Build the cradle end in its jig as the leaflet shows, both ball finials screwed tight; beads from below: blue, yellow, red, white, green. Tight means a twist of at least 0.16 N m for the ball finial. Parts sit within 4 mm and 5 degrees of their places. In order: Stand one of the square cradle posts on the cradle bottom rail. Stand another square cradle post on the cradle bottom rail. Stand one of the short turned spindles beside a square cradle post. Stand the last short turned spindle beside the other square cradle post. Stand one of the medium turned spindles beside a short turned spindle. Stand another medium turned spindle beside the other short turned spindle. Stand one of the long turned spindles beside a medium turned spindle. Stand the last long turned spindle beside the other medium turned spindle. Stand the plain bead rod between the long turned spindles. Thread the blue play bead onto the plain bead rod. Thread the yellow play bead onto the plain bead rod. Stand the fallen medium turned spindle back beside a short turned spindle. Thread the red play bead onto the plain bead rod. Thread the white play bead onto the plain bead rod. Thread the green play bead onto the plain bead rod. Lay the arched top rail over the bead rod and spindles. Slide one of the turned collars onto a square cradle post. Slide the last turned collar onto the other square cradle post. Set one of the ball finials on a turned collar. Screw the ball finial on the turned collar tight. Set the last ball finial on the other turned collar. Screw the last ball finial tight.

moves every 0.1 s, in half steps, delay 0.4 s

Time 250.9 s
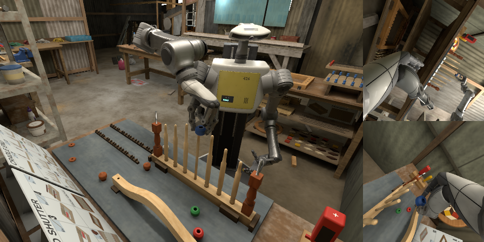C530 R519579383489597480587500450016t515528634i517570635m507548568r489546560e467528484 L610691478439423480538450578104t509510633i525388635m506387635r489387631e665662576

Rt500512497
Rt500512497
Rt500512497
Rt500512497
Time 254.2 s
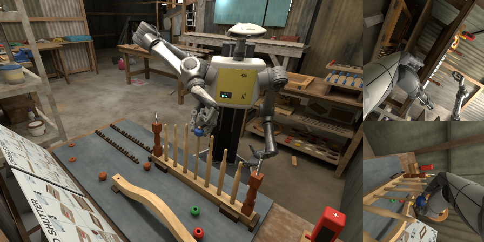C530 R520591392465571439587500450016t515527634i517571635m507547572r489545564e458533498 L610691487439423480538450578104t509510633i525388635m506387635r489387631e666662583

R500568500t499504499m500500501
R498584499t499505499
R497592501501500498500t499505499e494562480
R499594502504500498500t499505499
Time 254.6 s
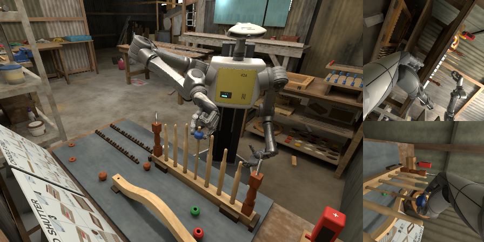C530 R520596393458553426587500451016t515527634i517571635m507547572r489545564e453547494 L610691487439423480537450578104t509510633i525388635m506387635r489387631e666662583

R501592503504500498500t499505499
R501592503504500498500t499505499
R499588502504500498500t499505499e502560485
R501574503504500498500t499505499
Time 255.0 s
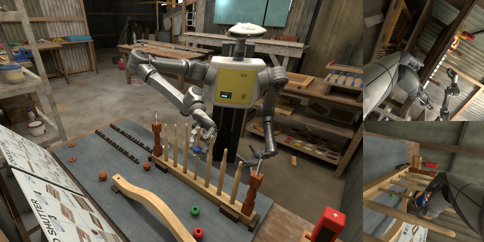C530 R520615392458552426587500451016t515527634i517571635m507547572r489545564e452561490 L610691487439423480537450578104t509510633i525388635m506387635r489387631e666662583

R501556503t499505499
R501536503t499505499
R502520501t499504499
R500508500t499502500i500498500
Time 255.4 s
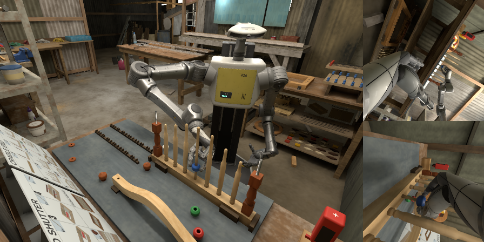C530 R520635392459555427587500450016t515527634i517571635m507547572r489545564e452574487 L610691487439423480537450578104t509510633i525388635m506387635r489387631e665662583

Rt500499500i500501500
hold
Rt500499500i500501500
Rt500499500i500501500
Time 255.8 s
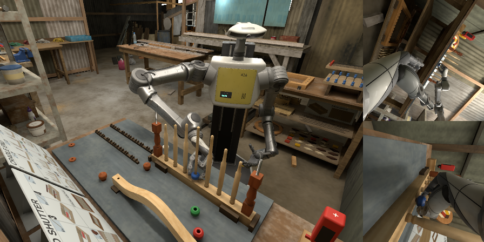C530 R520643393459556428587500450016t515527634i517571635m507547572r489545564e452579486 L610691487439423480537450578104t509510633i525388635m506387635r489387631e665662583

Rt500498500i500502500
Rt499496500i500504500
Rt500497500i500505500m500500502r500499503
Rt500499500m500500505r500499504
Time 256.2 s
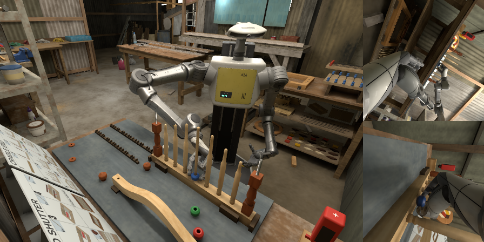C530 R520643393459556428587500450019t514525634i517573636m507547573r489545564e452579486 L610691487439423480538450578104t509510633i525388635m506387635r489387631e665662583

Rr500499504
hold
hold
R507494511
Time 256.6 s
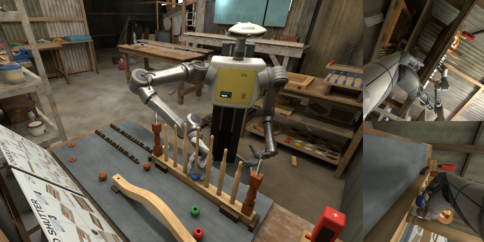C530 R520643393459556428587500450024t514523634i517578636m507547575r489544567e452579486 L610691487439423480538450578104t509510633i525388635m506387635r489387631e665662583

R514490523
R525482539m500500501r500500501
R531472548500502500500m500500502
R526448538501504498500r500500502e507458497
